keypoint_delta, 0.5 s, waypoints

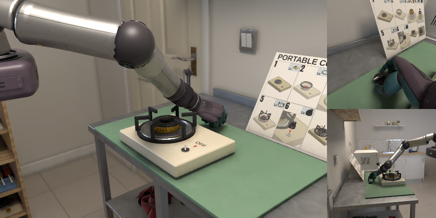R 165 443 1070, 17 81 56, 96 0 -29, 26, tips 15 18 124, 15 75 125, 6 44 74, -10 40 66, -21 39 59. Base. Camera 1337, -2 34 94, 100 5 0

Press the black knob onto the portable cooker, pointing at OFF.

R500507502520499494480499506t500506500i500492500m500500500r500500499l500500500 B500500500
